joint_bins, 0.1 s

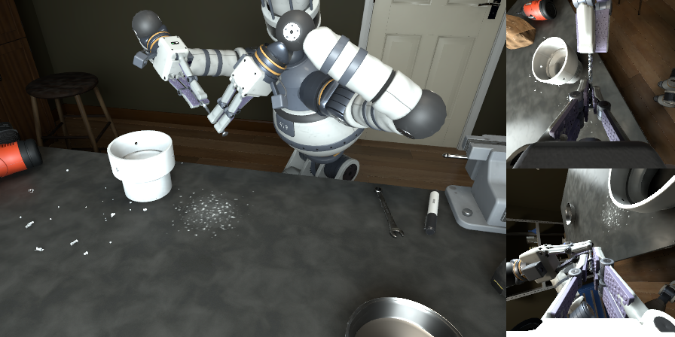R joints 119 12 123 75 -64 -71 -124, 433 132 172, -11 86 -50, 16 -48 -86, 8. L joints 154 66 90 113 -67 -79 -23, 419 205 141, 47 -40 -79, -88 -32 -36, 5. Torso joints 369. Camera 738 812 460, -46 -70 -54, -84 55 0

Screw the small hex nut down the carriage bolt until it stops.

132 130 121 127 136 131 169 0 128 128 128 128 128 128 128 0 128
